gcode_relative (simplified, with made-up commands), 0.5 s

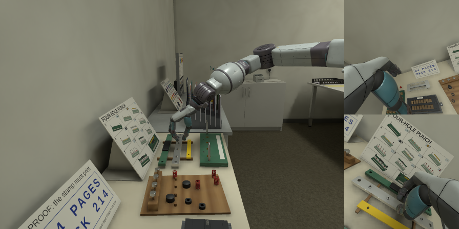R 757 -487 77, 2 0 -100, 99 -15 2, 12, tips 22 42 152, 34 74 154, 9 76 155. L 726 149 589, 0 0 -100, -99 -12 0, 119, tips 22 14 152, 30 -130 154, 6 -130 154. Camera 868 541 479, -7 -96 -26, -100 8 -4

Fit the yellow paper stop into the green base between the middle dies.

T1 G91 G1 X-32.7 Y6.1 Z-10.1 A-0.2 B-0.7 C-0.1 S26.1
T1 M100 (index) -0.1 2.0 0.0
T2 G91 G1 X-0.1 Y0.1 Z0.0
